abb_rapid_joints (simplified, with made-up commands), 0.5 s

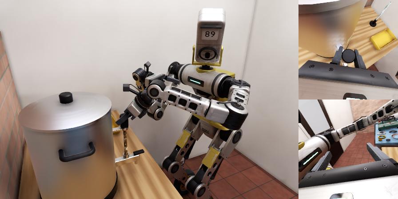R joints 33 -4 -3 127 -81 99 -16, 286 0 347, -28 96 -7, 96 28 -6, 110. L joints 91 34 -74 84 -91 61 1, 596 62 278, 46 -54 -71, -76 -66 0, 33. Torso joints 300. Base. Camera 933 767 702, -51 -76 -40, -83 56 0
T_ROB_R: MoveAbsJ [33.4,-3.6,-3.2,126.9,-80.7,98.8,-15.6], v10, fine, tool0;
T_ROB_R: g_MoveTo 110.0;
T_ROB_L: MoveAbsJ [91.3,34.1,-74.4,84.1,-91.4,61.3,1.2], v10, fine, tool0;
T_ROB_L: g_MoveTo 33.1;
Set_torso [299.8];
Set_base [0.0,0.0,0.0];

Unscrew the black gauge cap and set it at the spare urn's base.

T_ROB_R: MoveAbsJ [33.6,-3.7,-3.2,126.9,-80.7,98.8,-15.5], v10, fine, tool0;
T_ROB_L: MoveAbsJ [98.1,22.1,-83.5,88.9,-124.9,85.1,70.8], v100, fine, tool0;
T_ROB_L: g_MoveTo 21.6;
Set_base [0.1,0.0,0.0];
